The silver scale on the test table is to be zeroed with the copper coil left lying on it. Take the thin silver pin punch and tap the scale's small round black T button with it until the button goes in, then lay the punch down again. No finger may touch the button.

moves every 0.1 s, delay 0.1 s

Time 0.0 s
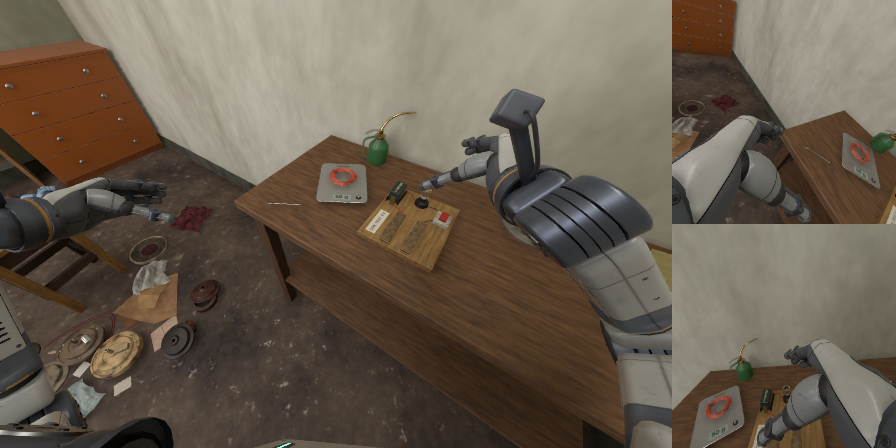C548 R548554336464561571575473561096t515488623i521606624m504606625r487607622l472604602e596576268 L420571330570557543559489420096t515512623i521394624m504394625r487393622l472396602e406596249

hold
Lm500502500
Li498500500m500519499r500511501l500502501
Li496500500m500544485r500542494l502524507
Li495500500m501555462r502564467l506554496
Lm502542456r503552448l507561468
Li498500500m502518468r502524456l504538454
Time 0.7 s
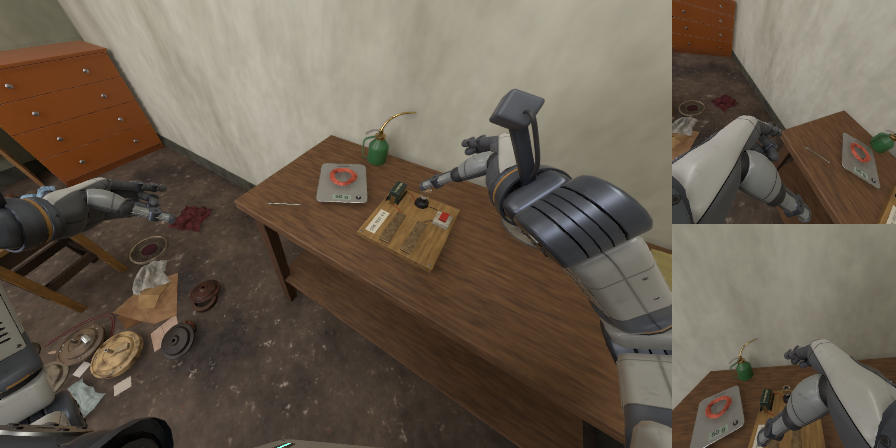C548 R548554336464561571575473561096t515488623i521606624m504606625r487607622l472604602e596576268 L420571330570557543559489420076t515512623i517395624m505447600r488449603l476437606e406596249

Lm501504487l502512463
Lm501501494r500500495l500500483
Lt500499500i500501500m500500496r500499495l501500494
L503502505500501501500t500489501i500511501
L507505513499502503500t500486501i500512501m500500498
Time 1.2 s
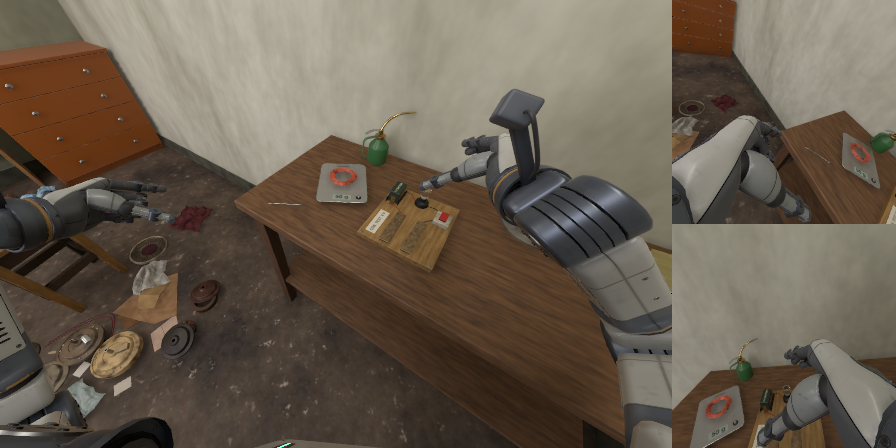C548 R548554336464561571575473561096t515488623i521606624m504606625r487607622l472604602e596576268 L420571330570557543559489420070t515511623i516396624m506456576r490460568l479461560e406596249

L511508521499504506500t500486499i499515495r500500499
L515512527498507508500t500489493i500514488
L517515531498508510500t500487485i500514483
L517516530498508511500t500489485i501510488
L515516527498508510500t501489489i501510494
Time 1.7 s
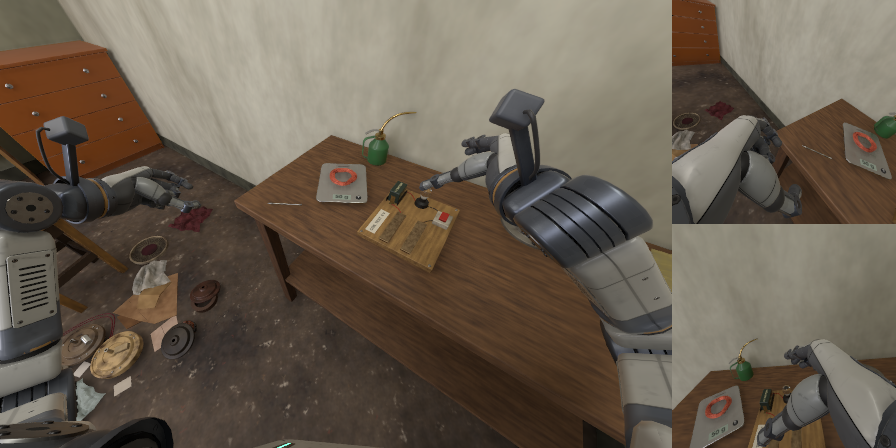C548 R548554336464561571575473561096t515488623i521606624m504606625r487607622l472604602e596576268 L428578343565568534551494414034t516488614i516422611m506456574r490460566l479461559e403592255

L515516526498509510500t502487495i502510499
L515517526498509511500t502488498i501507500
L514518525498508511500t500494498i500503498m500500499r500500499l500500499
L513517523498508511500t500501500i501505500m499500500r500500499l500499500
L514517522498509511500t500496500m500500501r501500500
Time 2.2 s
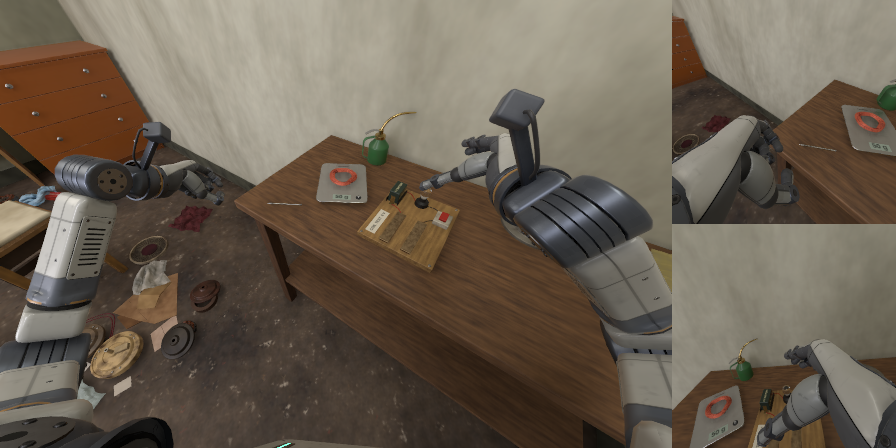C548 R548554336464561571575473561096t515488623i521606624m504606625r487607622l472604602e596576268 L435587356554581520536499407014t517473606i517432607m506456574r490460566l479461559e403586266

L514518521498509510500t500500501i500504501m500500501r500500501l500500501
L513519521498509510500t501497500
L512518520499508511500t501498500
L512518520498508511500t500494497i501507497m500500498r500500498l500500499
L512519519498508510500t500499500i500501500m500500499r500500499l501500500
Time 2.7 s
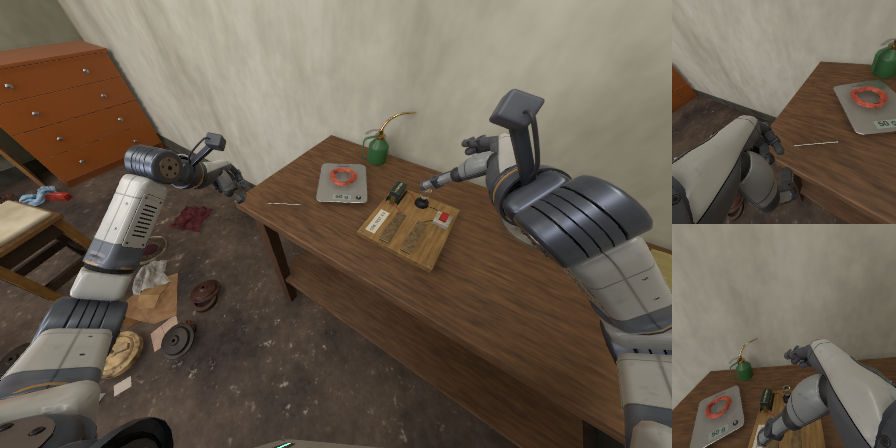C548 R548554336464561571575473561096t515488623i521606624m504606625r487607622l472604602e596576268 L442598367539592509520501402009t518471607i518436608m506456575r490460567l478461560e409584278

L512520519498509510500t500496498i501504498m500500499r500500498l500500499
L512521519498509511500t500501501i499497501m500500501r500500501l500500501
L512521519498508511500
L512522518498508510500r500500501
L511524518498508510500
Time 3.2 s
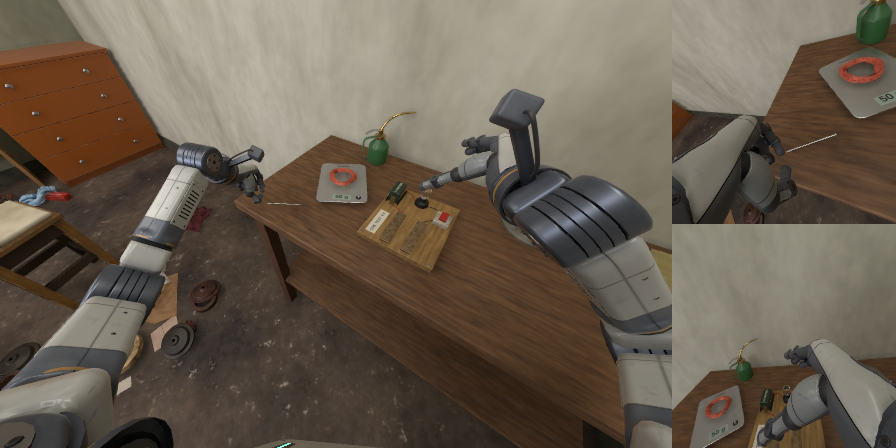C548 R548554336464561571575473561096t515488623i521606624m504606625r487607622l472604602e596576268 L448609377520598500503499400007t518469606i518438607m506457574r490460566l478461560e419582289

L509524517499508510500
L507522515499506508500
L505519512499503504500
L503514508500501501500
L501508504
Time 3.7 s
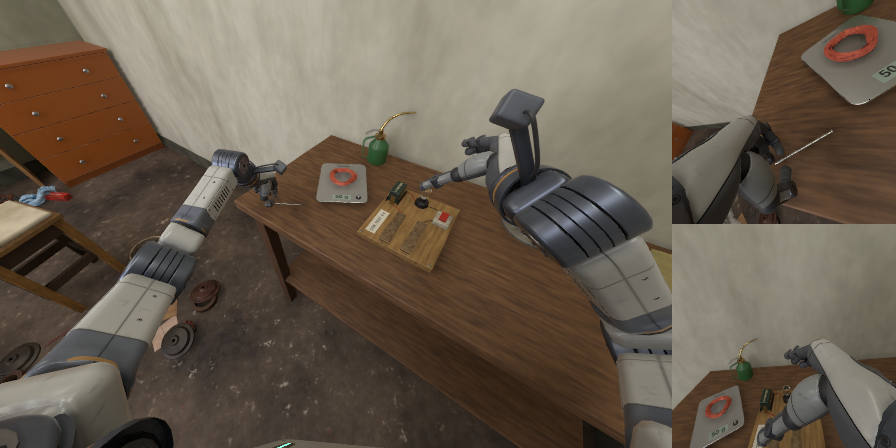C548 R548554336464561571575473561096t515488623i521606624m504606625r487607622l472604602e596576268 L452621385507600495493496400007t518469606i518437608m506457574r490460566l478461560e430579297

hold
L500501500
hold
hold
L501500501
L502501502
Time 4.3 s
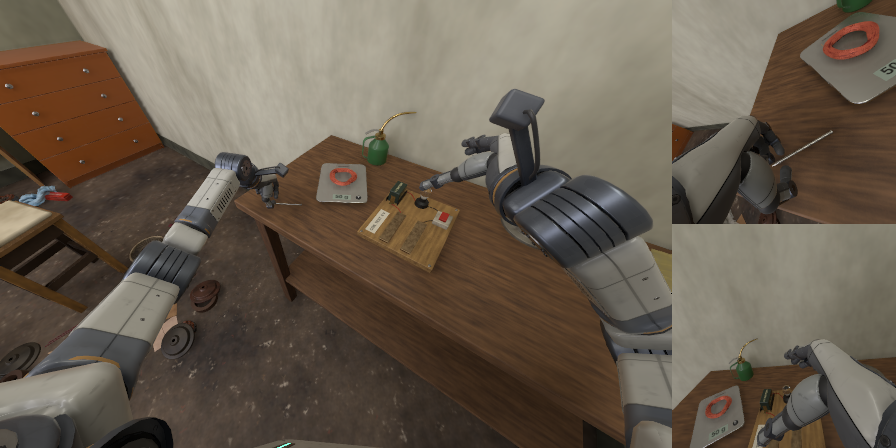C548 R548554336464561571575473561096t515488623i521606624m504606625r487607622l472604602e596576268 L452622385507600496493496400007t518469606i518437608m506457574r490460566l478461560e431579298

L503502503500501500500
L504502503
L504502502500501500500
L503503502500502500500
L502504503
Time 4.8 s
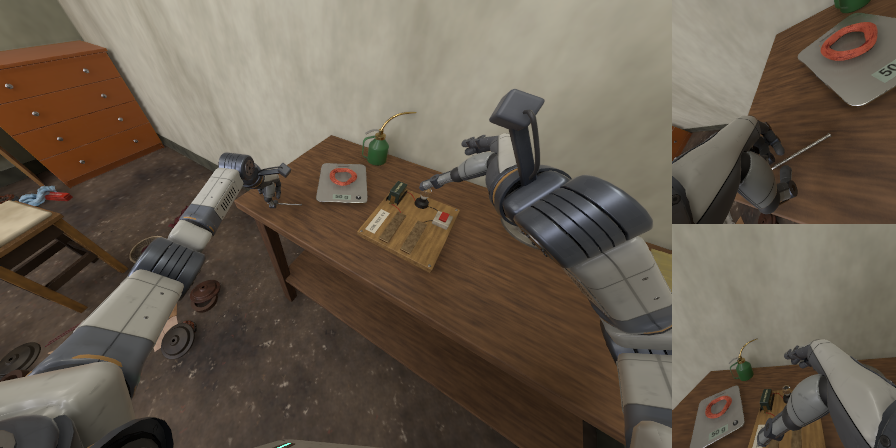C548 R548554336464561571575473561096t515488623i521606624m504606625r487607622l472604602e596576268 L454623387507600496491496400007t518469606i518437608m506457574r490460566l478461560e433578299

L501504503
L500504502
L500504501
L500504501
L500504502
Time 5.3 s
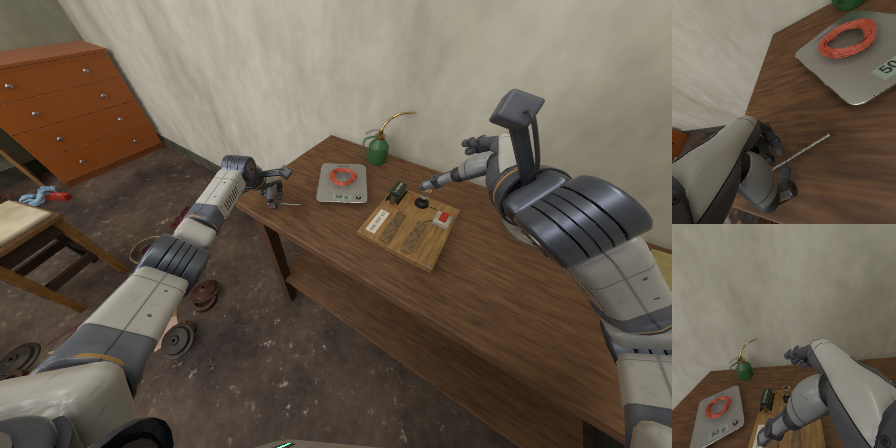C548 R548554336464561571575473561096t515488623i521606624m504606625r487607622l472604602e596576268 L454626388507600496490496401007t518469606i518437608m506457574r490460566l478461560e435577300

L500504502
L501504502
L501504502
L501504502
L500504502
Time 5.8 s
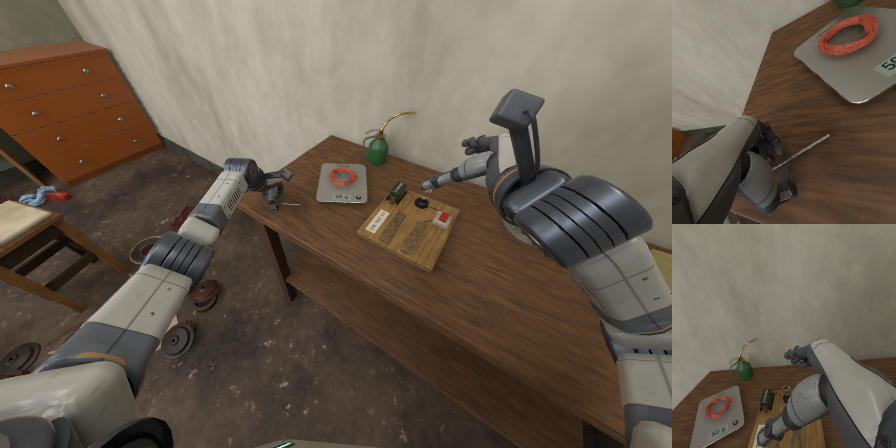C548 R548554336464561571575473561096t515488623i521606624m504606625r487607622l472604602e596576268 L454628389507600496490496401007t518469606i518437608m506457574r490460566l478461560e437577301

L500504502
L500504501
L500504501
L500505501
L500500499
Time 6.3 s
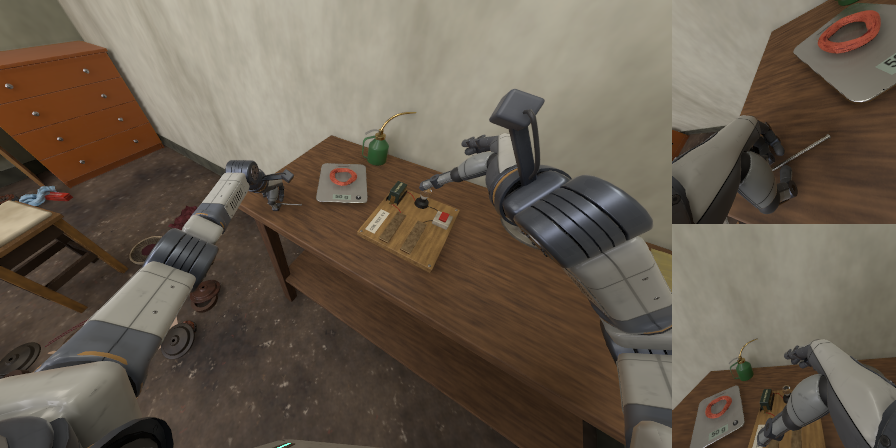C548 R548554336464561571575473561096t515488623i521606624m504606625r487607622l472604602e596576268 L454629390507600496490497401007t518469606i518438607m506457574r490460566l478461560e439576302

Li499498502
hold
Li500498501
Li500498501
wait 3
L500502500t500495500i500504501
hold
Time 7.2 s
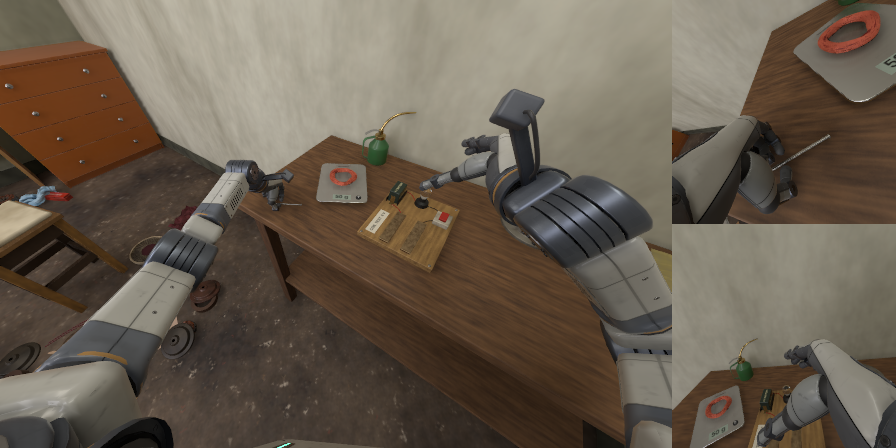C548 R548554336464561571575473561096t515488623i521606624m504606625r487607622l472604602e596576268 L454629390507600496490497401008t518469606i518437608m506457574r490460566l478461560e438576301

Li500505500
L500502499i501505500
Lt500499500i501505500
Lt500501500i501505500
Lt500504500i500505500
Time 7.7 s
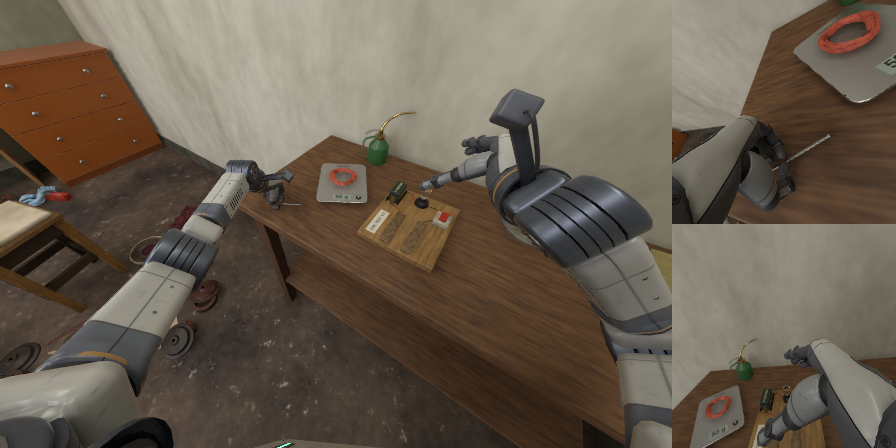C548 R548554336464561571575473561096t515488623i521606624m504606625r487607622l472604602e596576268 L454629390507600496490497401000t518464606i519444608m506457574r490460566l478461560e438576301

Lt500501500i499500500
Lt500497499i500501499m500500499r500500498l501500498
Lt500495499i500502499m500500497r500500497l501500497
L500502500t500496498
Lm500500497r500500497l501500497
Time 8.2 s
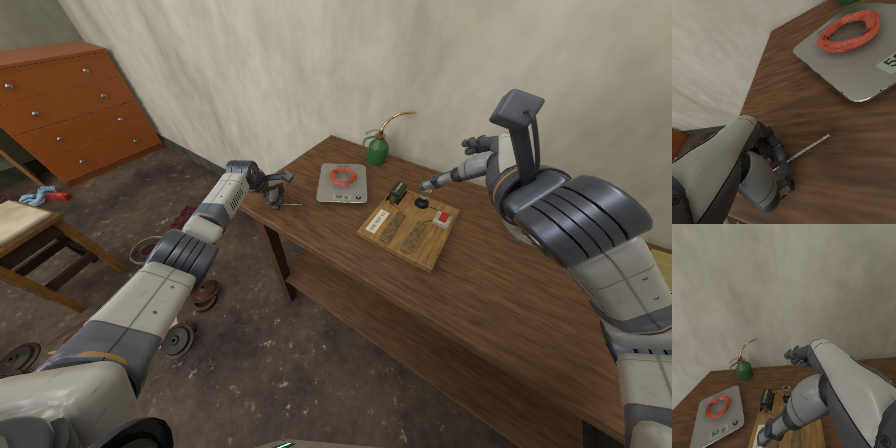C548 R548554336464561571575473561096t515488623i521606624m504606625r487607622l472604602e596576268 L454629390507600496490497401000t518463606i519447607m506456572r490460564l479461558e438576301

Lt500497499m500500497r500500497
Lm500500497l500500498
Li500503499m500500497r500500497l500500498
Lm500500497l500499498
hold
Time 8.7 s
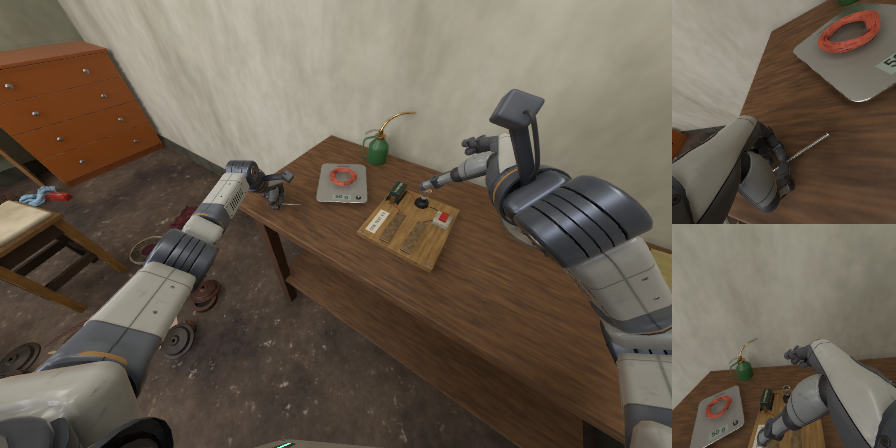C548 R548554336464561571575473561096t515488623i521606624m504606625r487607622l472604602e596576268 L454629390507600496490497401000t517463606i519448607m507456568r490460560l479461555e438576301

Lm500500497r500499498l500499498
hold
L500499500t501494497i501505497m500499499r500498499l500499499
L500496500t501489495i502509495
L501491500501501501500t502487493i503512492m500499500r499498499
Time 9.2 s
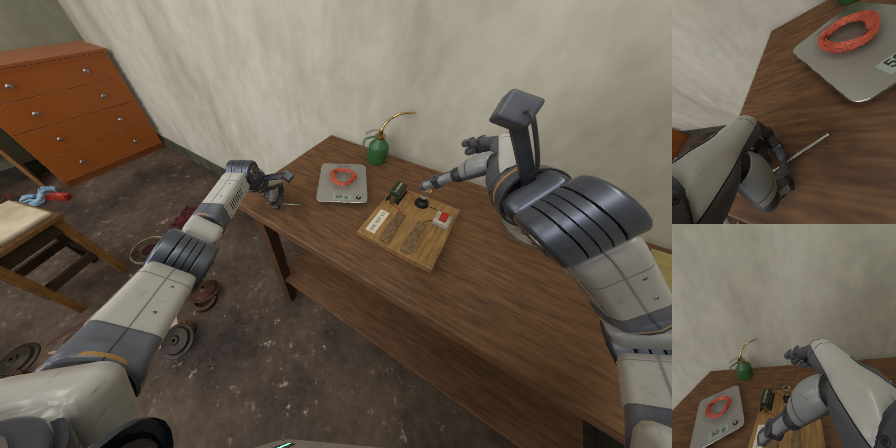C548 R548554336464561571575473561096t515488623i521606624m504606625r487607622l472604602e596576268 L454629390507600495490496401000t518463606i519448607m507456565r490459558l478459552e438576301

L505484502502502502500m500500499l500499499
L511479503503504504500t502487493i503513491r499499498
L517478505506507508500m500500498
L520479506508509511500
L523481506508510512500
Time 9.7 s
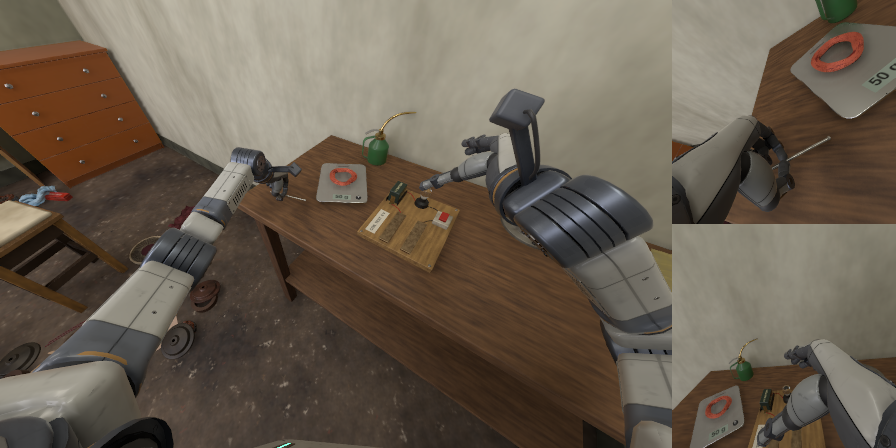C548 R548554336464561571575473561096t515488623i521606624m504606625r487607622l472604602e596576268 L459620391497600503482502402000t518462606i519447608m507455563r489457556l478458551e438576301

L523484506508510512500
L524487505508511511500
L525487505508511511500
L527488505508510512500
L526489504508510512500
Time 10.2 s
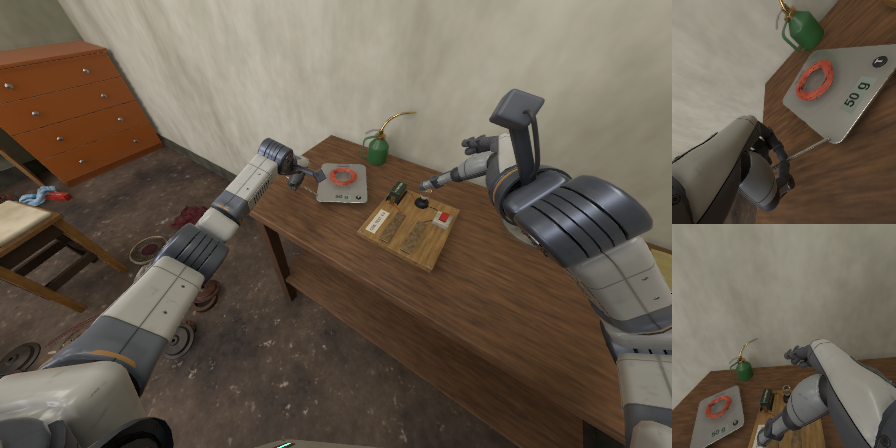C548 R548554336464561571575473561096t515488623i521606624m504606625r487607622l472604602e596576268 L472611395478595521462511408000t518462606i519447608m507455563r489457556l478458551e442575303

L527490503508511512500
L526491503508510511500
L527492503508510511500
L527493502509510512500
L527494501509510512500
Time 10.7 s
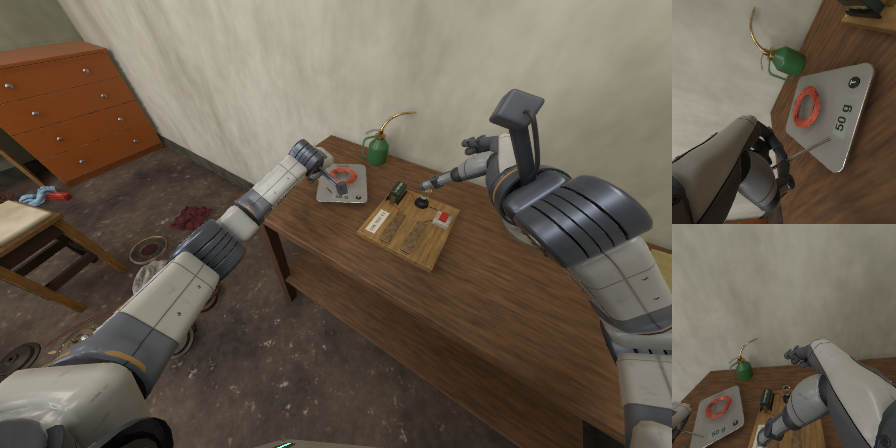C548 R548554336464561571575473561096t515488623i521606624m504606625r487607622l472604602e596576268 L486606397464584541442514420000t518462606i519447608m507455563r489457556l478458551e449574304

L527495501508511511500
L527495501508510511500t501488494i503514490
L527496500508510512500
L527497499508511512500
L526498499508511512500
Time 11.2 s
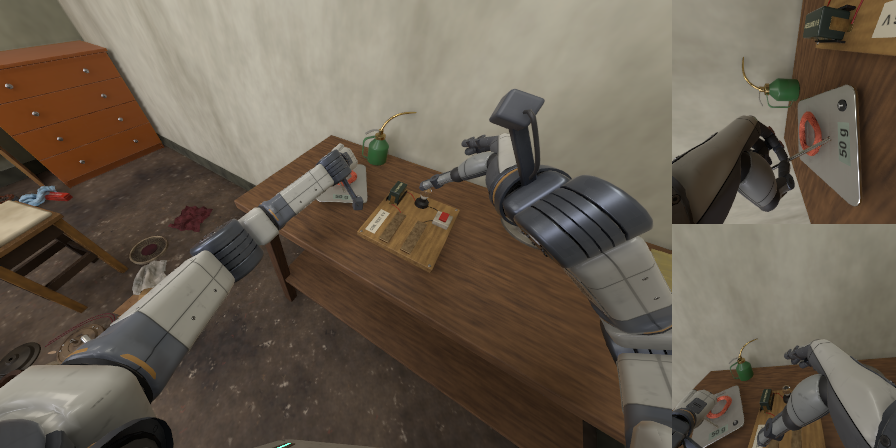C548 R548554336464561571575473561096t515488623i521606624m504606625r487607622l472604602e596576268 L501602398457567561425511435000t518462606i519448608m507455563r489457556l478458551e457574304

L526500499508510512500
L525501498508510511500
L524502497508511511500e508499499
L520504497507510511500e506497500
L514505498506507508500e505497500
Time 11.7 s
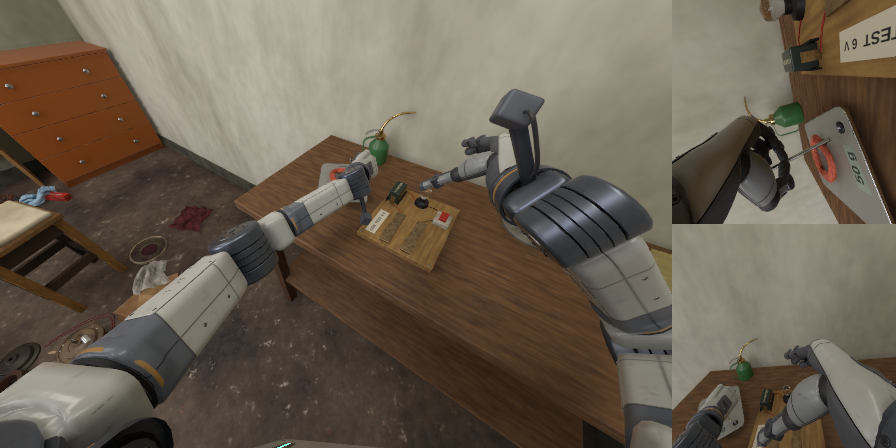C548 R548554336464561571575473561096t515488623i521606624m504606625r487607622l472604602e596576268 L515602397458546578412501452000t518462606i519448608m507455563r489457556l478458551e463573303

L509505499504504505500e504499499
Le501499499
hold
hold
L500501499500501500500
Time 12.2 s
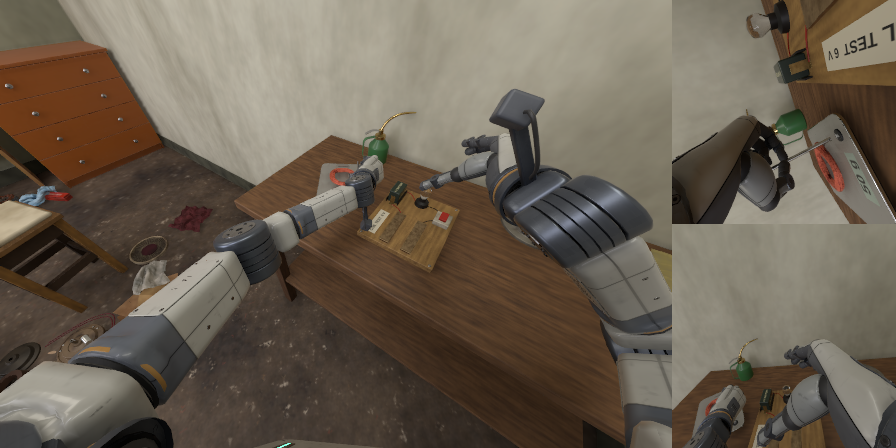C548 R548554336464561571575473561096t515488623i521606624m504606625r487607622l472604602e596576268 L518603397460540583410498457000t518462606i519448608m507455563r489457556l478458551e465572303

hold
L500500500500500500500
L500500500
L499501498
L499503497
L499504497
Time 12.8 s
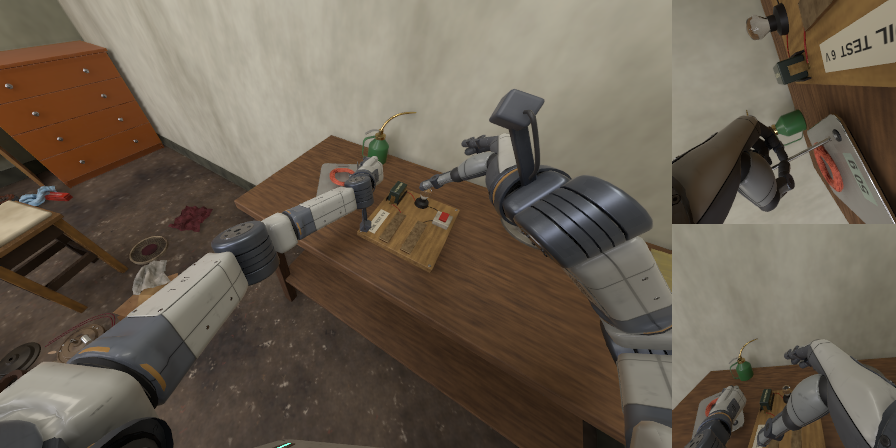C548 R548554336464561571575473561096t515488623i521606624m504606625r487607622l472604602e596576268 L518604396460540583409498458000t518462606i519448608m507455563r489457556l478458551e464573303

L500503498i503514488
L500503499
L501503499
L501503499
L500503499e500498501
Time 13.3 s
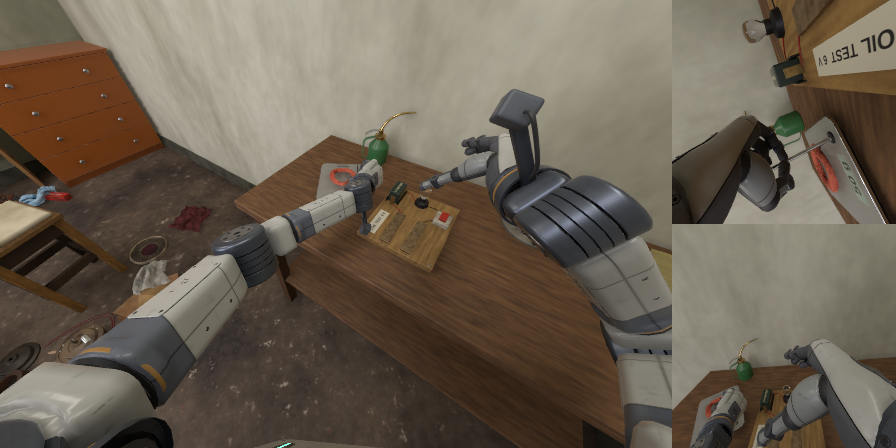C548 R548554336464561571575473561096t515488623i521606624m504606625r487607622l472604602e596576268 L518605395460540583409498458000t518462606i519448608m507455563r489457556l478458551e464574303

L500504500e500496502
L500504500e500498501
Le501500500
L500498499
L500487500
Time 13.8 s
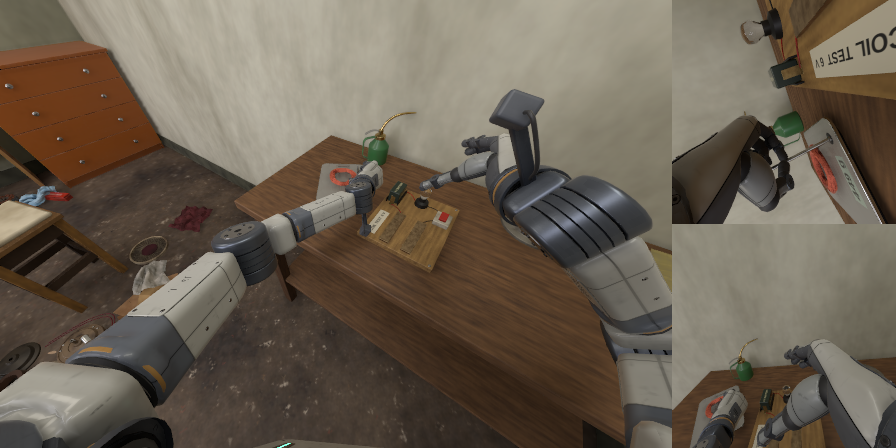C548 R548554336464561571575473561096t515488623i521606624m504606625r487607622l472604602e596576268 L518606395460539583409498458000t517462606i519448608m507455563r489457556l478458551e464573303

L500481500
L500486500
L499495500
Lt501489495
hold
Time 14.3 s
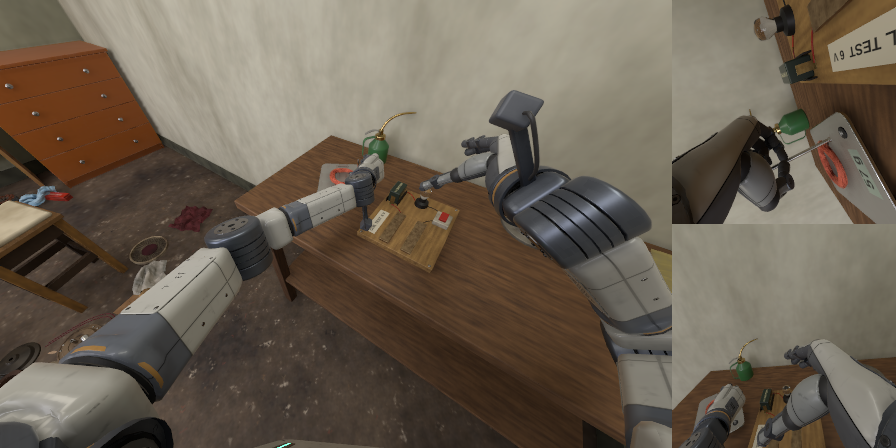C548 R548555336464561571575473561096t515488623i521606624m504606625r487607622l472604602e596576268 L518601395460540583409498458000t517462606i519448608m507455563r489457556l478458551e462571304

L499499500499499499500
L495496502497497496500
L489494503495494492500
L482495504493492489500
L477497504491491487500
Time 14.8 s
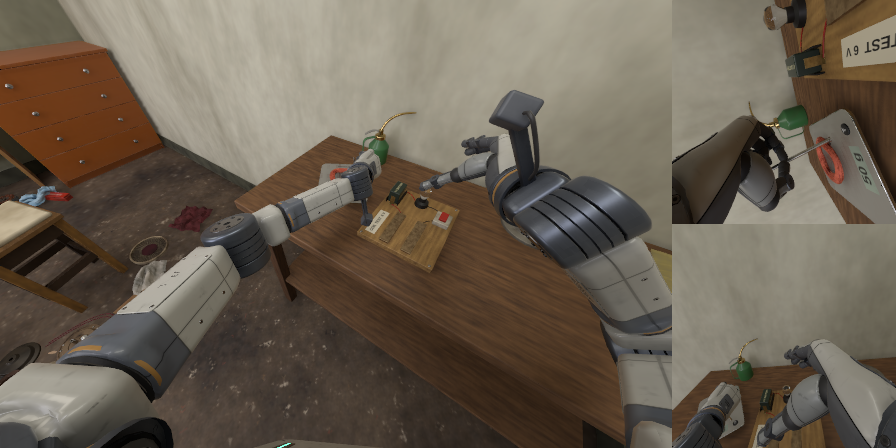C548 R548555336464561571575473561096t515488623i521606624m504606625r487607622l472604602e596576268 L514599396459548578412503452000t517462606i519448608m507455563r489457556l478458551e461570305

L475499503491490487500
L473500503491490487500
L473502502491490487500
L473503502491490487500
L473505502491490487500e484498500
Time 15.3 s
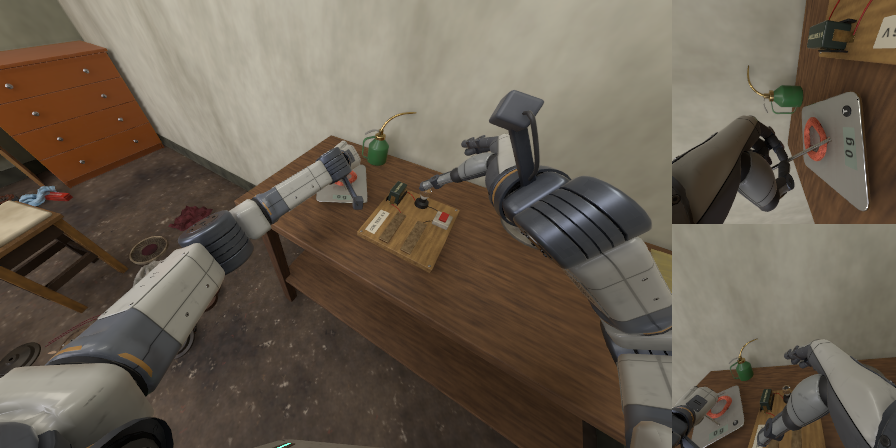C548 R548555336464561571575473561096t515488623i521606624m504606625r487607622l472604602e596576268 L500600397461570560425513435000t517462606i519448608m507455563r489457556l478458551e453570305

L473505501491491487500
L472506500491490487500
L474507499491490487500
L473509499490490487500
L473509499491491487500
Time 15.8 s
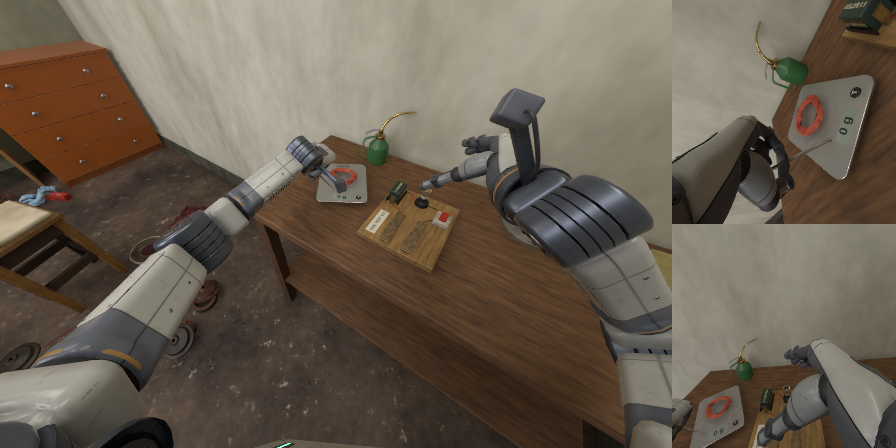C548 R548554336464561571575473561096t515488623i521606624m504606625r487607622l472604602e596576268 L486604396471588539442517420000t517462606i519448608m507455563r489457556l478458551e445570305

L473509498491490487500
L473511498491490487500
L475512497491491487500
L474512497491490486500
L475512496491490487500
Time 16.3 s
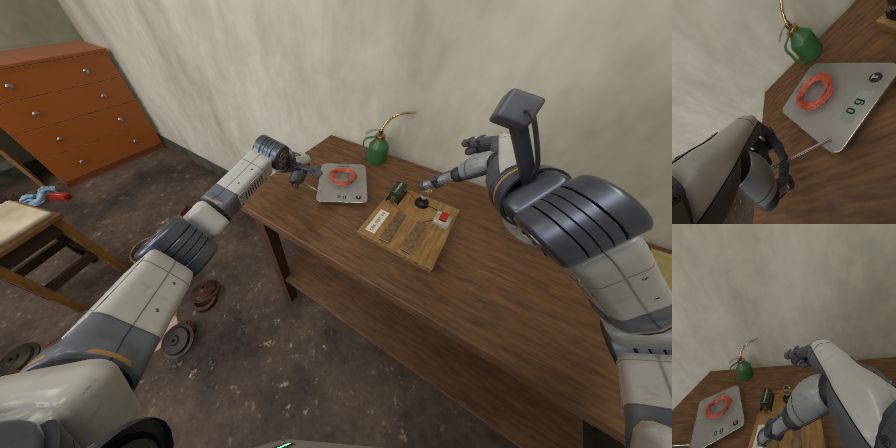C548 R548554336464561571575473561096t515488623i521606624m504606625r487607622l472604602e596576268 L472610395489598519462513409000t517462606i519448608m507455563r489457556l478458551e439571303

L476514495491490487500t502489495i504515487
L477516495491490487500
L478517495491490487500
L479519494490491487500
L481520494491492488500
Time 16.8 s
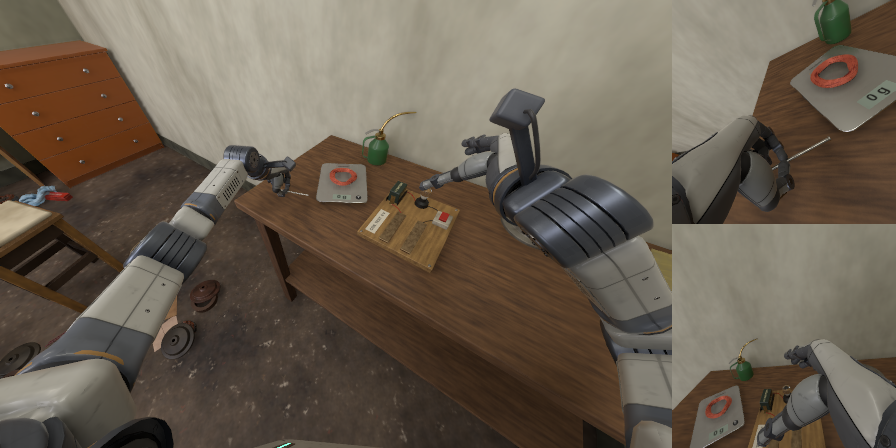C548 R548554336464561571575473561096t515488623i521606624m504606625r487607622l472604602e596576268 L460619392512599501482503402000t518462606i519448608m507455562r489457556l478458551e435573302

L486521495494493491500
L491519497497496496500
L496514499
L499508500500500500500
L500504500
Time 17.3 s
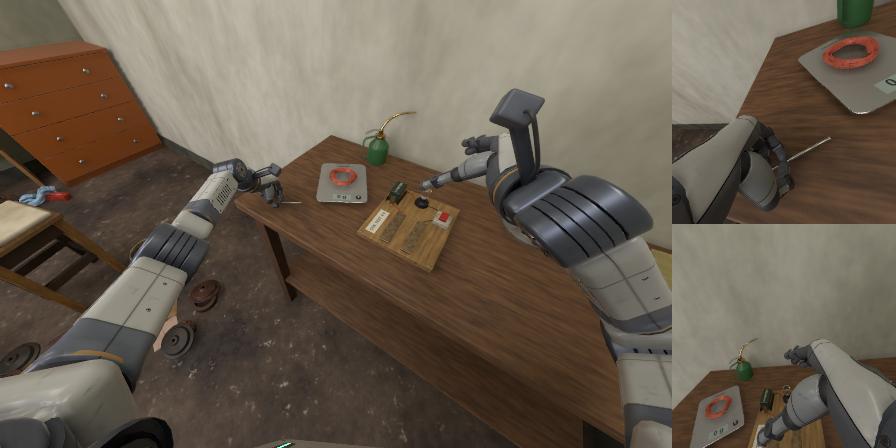C548 R548554336464561571575473561096t515488623i521606624m504606625r487607622l472604602e596576268 L455628390523597494490496401000t518462606i519448608m507455562r489457556l478458551e436573302

hold
hold
Lt501491496i503513489
Lt500496499i501506496
Lt500501500i500499500
Lt500503500i500497500
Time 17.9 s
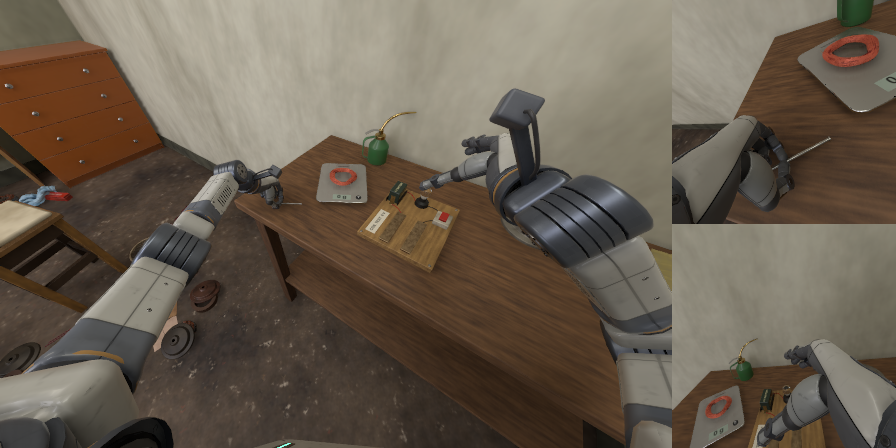C548 R548554336464561571575473561096t515488623i521606624m504606625r487607622l472604602e596576268 L455629390523597494490497401000t518462606i519448608m507455562r489457556l478458551e436573302

Lt500505500i499495500
Lt500507500i499491500m500501504r500502503l501502502
Lt500503500m500502507r501503504l500501503
Lm500501509r500502506l501502505
Ll500501504
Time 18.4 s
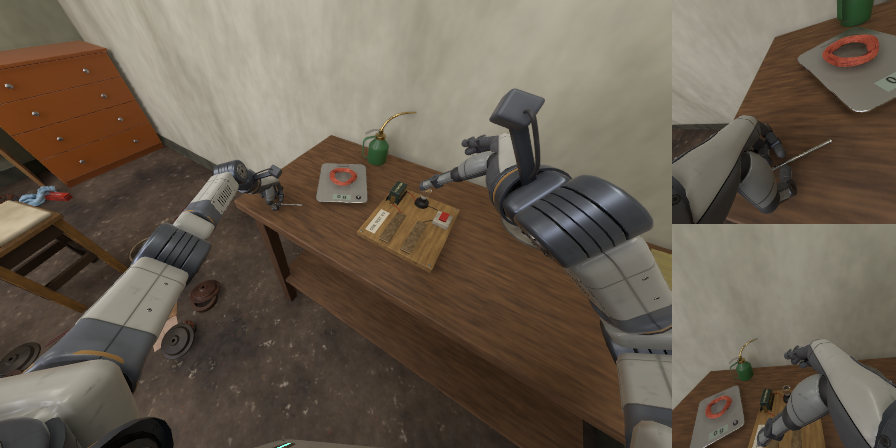C548 R548554336464561571575473561096t515488623i521606624m504606625r487607622l472604602e596576268 L455629390523597494490497401006t517469606i518439608m507457566r490459559l478459553e436573302

L500496500m500499505r500500502
L500489500t500504500i499497500r500500502l500500502
L499480499503500500500t499511501i498488500r500500502
L499471497507500500500t499511501r500500502l501500502
L499470495511499500500t499509501r500500502e468510481
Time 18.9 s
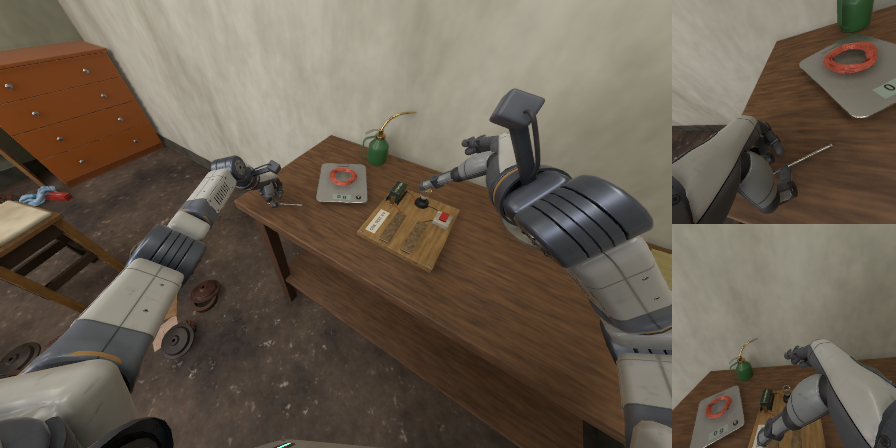C548 R548554336464561571575473561096t515488623i521606624m504606625r487607622l472604602e596576268 L455624390523597496490499400012t517472606i517434608m507456574r490460564l478460558e433574301

L499474493514500500500t500504499r500500502
L500480490515500500500l500500501
L500480489516500500500
L500480488516500500500
L500480486516500500500
